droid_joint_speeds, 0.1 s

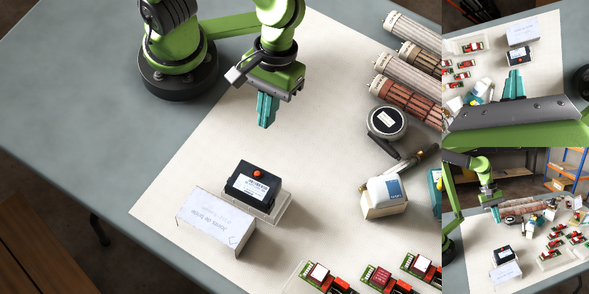R joints -31 -9 6 120 -40 72 -110, 288 134 236, 31 -16 -94, -69 -72 -11, 0. Camera 887 13 1331, -45 3 -89, 17 98 -5

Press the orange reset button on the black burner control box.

[-0.06, -0.10, -0.01, 0.45, -0.02, -0.57, -0.22, 1.00]
